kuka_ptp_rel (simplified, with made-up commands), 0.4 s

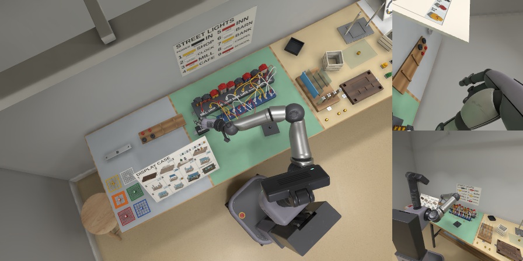R joints 124 34 54 108 42 36 -133, 596 -15 240, 61 -19 -77, 56 79 25, 61, tips 13 -11 103, 13 89 104, 5 36 62, -8 34 55. Torso joints 759. Base. Camera 193 222 1687, 26 -11 -96, -66 -74 -9

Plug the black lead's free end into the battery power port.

PTP_REL {A1 8.49, A2 12.15, A3 -4.69, A4 12.53, A5 12.21, A6 -4.81, A7 -6.70}
GRIP(60.1)
